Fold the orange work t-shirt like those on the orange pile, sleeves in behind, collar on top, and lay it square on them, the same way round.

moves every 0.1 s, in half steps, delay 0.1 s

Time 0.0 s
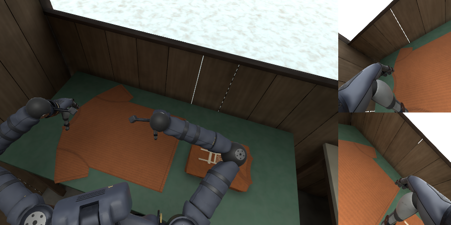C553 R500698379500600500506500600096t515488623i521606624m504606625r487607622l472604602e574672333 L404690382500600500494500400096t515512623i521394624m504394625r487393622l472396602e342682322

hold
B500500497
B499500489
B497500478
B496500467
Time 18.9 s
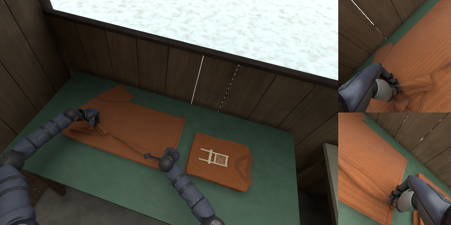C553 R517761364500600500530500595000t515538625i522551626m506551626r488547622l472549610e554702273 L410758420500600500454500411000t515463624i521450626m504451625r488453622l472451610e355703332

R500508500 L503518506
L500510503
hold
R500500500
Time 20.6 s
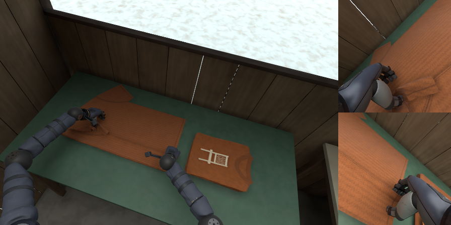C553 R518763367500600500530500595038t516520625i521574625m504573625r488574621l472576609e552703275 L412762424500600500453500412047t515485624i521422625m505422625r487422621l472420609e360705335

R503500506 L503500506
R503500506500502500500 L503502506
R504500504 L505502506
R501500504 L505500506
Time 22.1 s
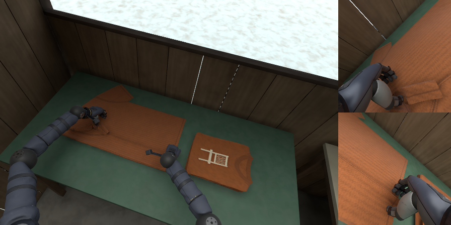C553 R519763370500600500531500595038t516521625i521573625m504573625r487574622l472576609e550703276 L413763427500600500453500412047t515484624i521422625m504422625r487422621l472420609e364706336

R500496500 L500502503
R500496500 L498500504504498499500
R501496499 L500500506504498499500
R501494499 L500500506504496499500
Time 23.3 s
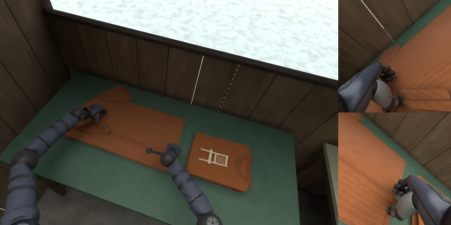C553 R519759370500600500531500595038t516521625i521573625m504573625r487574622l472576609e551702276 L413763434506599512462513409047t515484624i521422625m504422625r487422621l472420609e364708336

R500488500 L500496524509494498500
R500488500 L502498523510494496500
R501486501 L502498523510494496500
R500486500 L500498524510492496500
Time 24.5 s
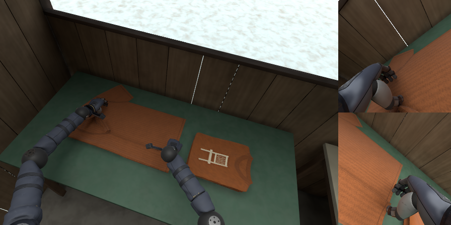C553 R519749371500600500531500595038t516521625i521573625m504573625r487574622l472576609e551696276 L414760448508595529475530408047t515484624i521422625m504422625r487422621l472420609e372709339

R501478504 L507458499494500500500
R501478504 L507452499493500501500
R501478504 L506454497491500502500
R501476504 L507456496493500504500
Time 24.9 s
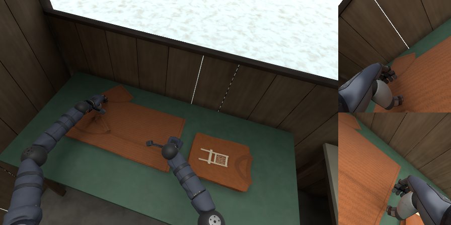C553 R520744372500600500531500595038t516521625i521573625m504573625r487574622l472576609e550694277 L416751448507597525475526407047t515484624i521422625m504422625r487422621l472420609e373706340

R501476504 L506460492494500503500
R501478504 L505462487493502501500
R501480504 L501462480490502501500
R501480504 L500464473491502502500e482476498
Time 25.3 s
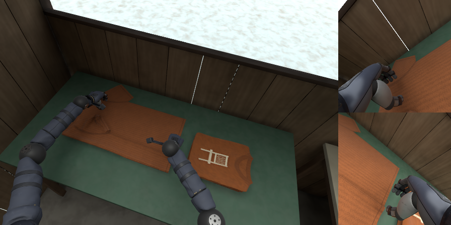C553 R520739373500600500531500595038t516521625i521573625m504573625r487574622l472576609e550691278 L417743445506598519474520406047t515484624i521422625m504422625r487422621l472420609e373702341

R503480503 L500464470491502502500e478476493
R503480503 L500468467490504504500e480480494
R501482504 L500470467490504504500
R500484503 L500472467491504502500
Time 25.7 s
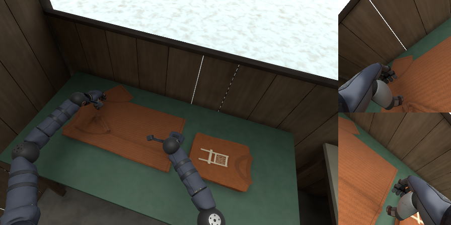C553 R520735374500600500531500595038t516521625i521573625m504573625r487574622l472576609e549689278 L417736439503599513472513405047t515484624i521422625m504422625r487422621l472420609e369697340

R500486503 L497474470493502501500
R501486501 L498474472493502501500
R501488501 L500478476493502501500
R501490501 L499484479493502501500
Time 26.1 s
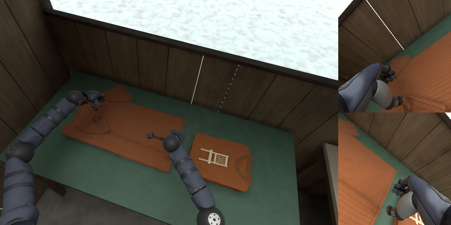C553 R520732375500600500531500595038t516521625i521573625m504573625r487574622l472576609e549688278 L416730432502600507470508405047t515484624i521422625m504422625r487422621l472420609e365694338

L500490489
hold
R500500500
L501500499
hold
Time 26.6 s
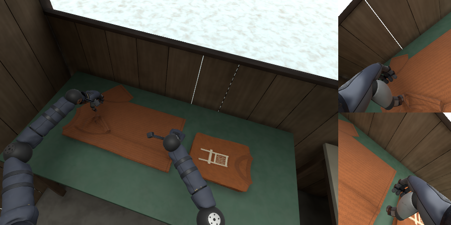C553 R520731375500600500531500595038t516521625i521573625m504573625r487574622l472576609e548687279 L416728430502600505469505405047t515484624i521422625m504422625r487422621l472420609e364693338

hold
L499500499
L497500497 B501500500
L499498496 B503500500
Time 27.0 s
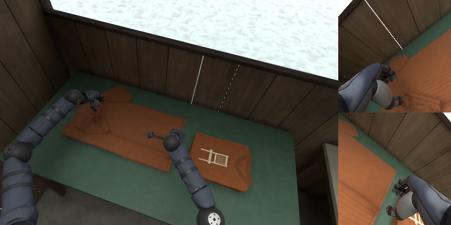C553 R520731375500600500531500595038t516521625i521573625m504573625r487574622l472576609e548687279 L416728430502600505469505405047t515484624i521422625m504422625r487422621l472420609e364693338

L497498494 B504500500
L496500493 B505500499
L495502491 B505500499
R501500499 L496500487 B506500499
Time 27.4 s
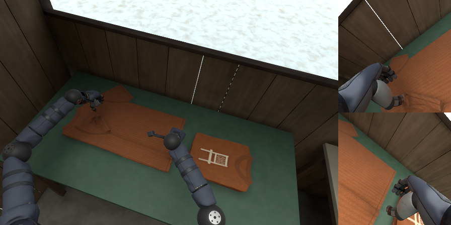C553 R521731377500600500531500595038t516521625i521573625m504573625r487574622l472576609e549687280 L416728430502600505469505405047t515484624i521422625m504422625r487422621l472420609e363693338

R500500500 L493498487 B507500500
L492498486 B508500500
L491502484 B509500500
L491502481 B510500499
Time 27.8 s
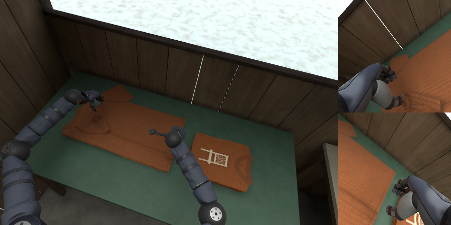C553 R523731379500600500531500595038t516521625i521573625m504573625r487574622l472576609e550687283 L416728430502600505469505405047t515484624i521422625m504422625r487422621l472420609e361694339

L490500480 B511500499
L491500478 B512500499
L488500478 B512500500
L488500478 B513500500
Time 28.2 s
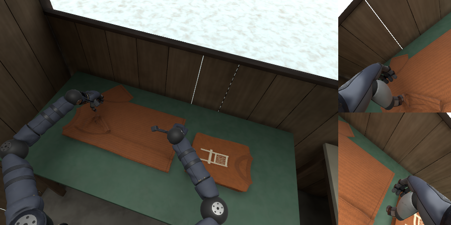C553 R525731384500600500531500595038t516521625i521573625m504573625r487574622l472576609e552687287 L416728430502600505469505405047t515484624i521422625m504422625r487422621l472420609e359694341

L487498477 B514500500
L487498474 B514500500
L488500473 B514500500
L486500473 B515500500
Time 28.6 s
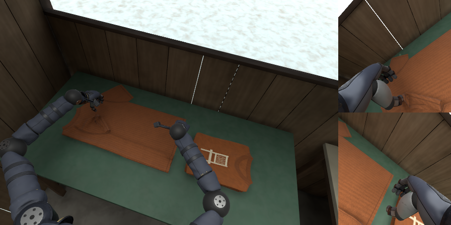C553 R528731389500600500531500595038t516521625i521573625m504573625r487574622l472576609e555687292 L416728430502600505469505405047t515484624i521422625m504422625r487422621l472420609e357694343

L486500473 B516500500
L486500473 B516500500
L487500471 B517500500
L486500470 B517500500
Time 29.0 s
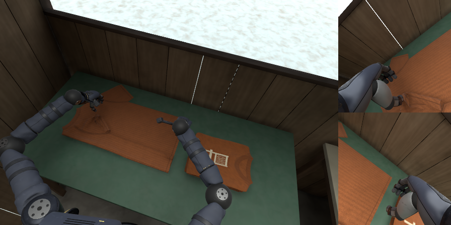C553 R531731395500600500531500595038t516521625i521573625m504573625r487574622l472576609e558687298 L416728430502600505469505405047t515484624i521422625m504422625r487422621l472420609e354693344

L486500470 B517500499
L486500470 B517500499
L484498468 B517500500
L483498470 B517500500
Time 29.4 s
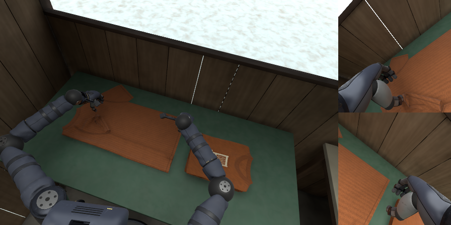C553 R534731402500600500531500595038t516521625i521573625m504573625r487574622l472576609e562687305 L416728430502600505469505405047t515484624i521422625m504422625r487422621l472420609e353693346

L483500470 B517500500
L486500470 B517500500
L486500470 B517500501
L486500470 B517500501
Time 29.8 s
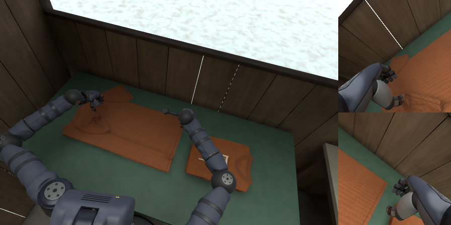C553 R538731409500600500531500595038t516521625i521573625m504573625r487574622l472576609e565687311 L416728430502600505469506405047t515484624i521422625m504422625r487422621l472420609e351691347

L484500471 B517500500
L484500471 B516500500
L487500471 B516500500
L487498471 B515500500
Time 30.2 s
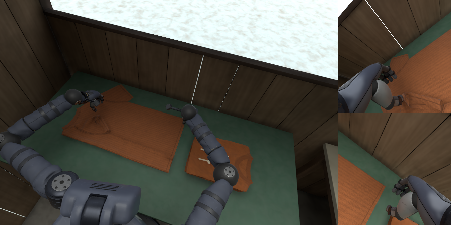C553 R541731415500600500531500595038t516521625i521573625m504573625r487574622l472576609e568687318 L416729430502600505469505405047t515484624i521422625m504422625r487422621l472420609e350690347

L487498474 B515500500
L487500474 B514500500
L488500475 B514500501
L488500475 B513500501
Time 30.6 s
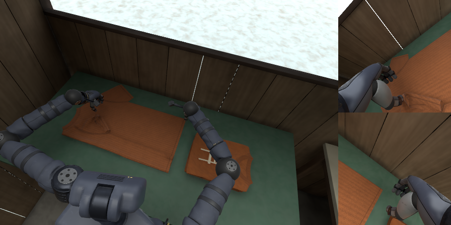C553 R544731421500600500531500595038t516521625i521573625m504573625r487574622l472576609e571687324 L416728430502600505469505405047t515484624i521422625m504422625r487422621l472420609e350689347

L488500478 B513500500
L488500478 B512500500
L490500480 B511500500
L491500481 B510500500
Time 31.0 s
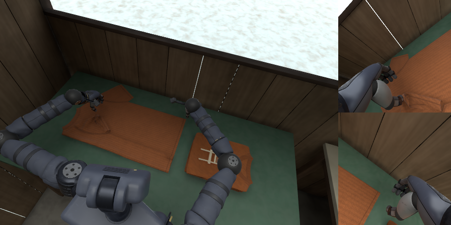C553 R546731426500600500531500595038t516521625i521573625m504573625r487574622l472576609e574687329 L416728430502600505470505405047t515484624i521422625m504422625r487422621l472420609e350687347

L492500483e492504486 B510500500
L494500484 B509500501
L493498487 B508500501
L493498487 B507500500
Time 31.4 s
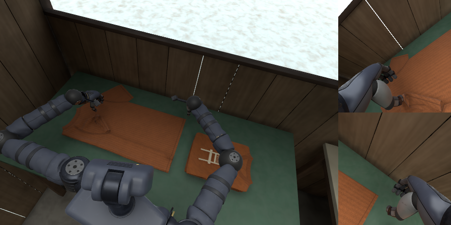C553 R548731430500600500531500595038t516521625i521573625m504573625r487574622l472576609e576687333 L416729430502600505470505405047t515484624i521422625m504422625r487422621l472420609e351687347

L495498488 B506500500
L498500491 B504500500
L496500493 B503500500
B503500500
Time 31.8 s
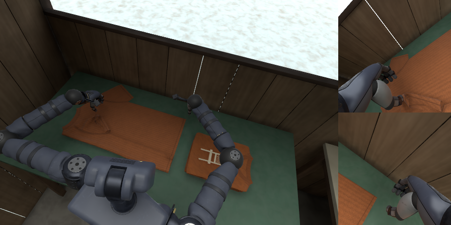C553 R549731432500600500531500595038t516521625i521573625m504573625r487574622l472576609e577687335 L416729430502600505469505405047t515484624i521422625m504422625r487422621l472420609e351687347

L497498497
hold
L499500499
R499498499501498499500
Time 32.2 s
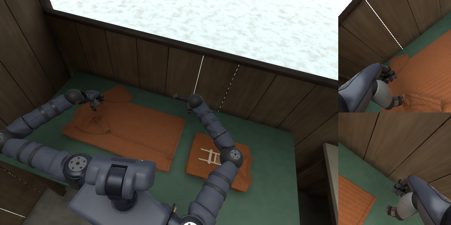C553 R549731432500600500531500595038t516521625i521573625m504573625r487574622l472576609e577687336 L416728430502600505469505405047t515484624i521422625m504422625r487422621l472420609e351687347

L500500497
R500500500500500500500
hold
R501500499
hold
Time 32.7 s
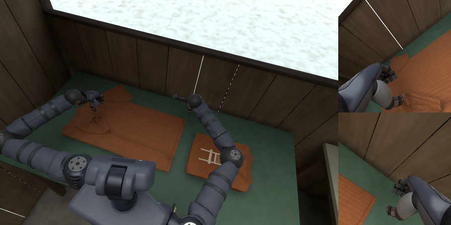C553 R549731432500600500530500595038t516521625i521573625m504573625r487574622l472576609e578687336 L416728430502600505470505405047t515484624i521422625m504422625r487422621l472420609e351686346

hold
hold
R500502500t499502500i500501500r500498500l500498500 L495508494r500504500l500503500
R499504501t500508499i500497500m500498500 L491518487497500500500t501489499i500505500m500503500
R497504500t500502500 L487522482496500501500t500497500i500503500r500503500
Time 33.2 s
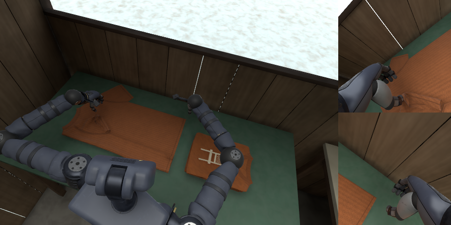C553 R549731432500600500530500595037t515521625i521573625m504573625r487573622l472575609e578687335 L415729429502600505470505405047t515484624i521422625m504422625r487422621l472421609e351686346

R497506500t500508499i500496500m500498500 L485524481496500501500t501487498i500507499m500504499
R497506500t500497500i500499500 L484526480496500501500t502475493i499514497m501508498
R496506501 L484528480497500503500t499503500i500499500m500501500
R496506501i500501500 L484530480497500503500t499511502i500495501m500498501
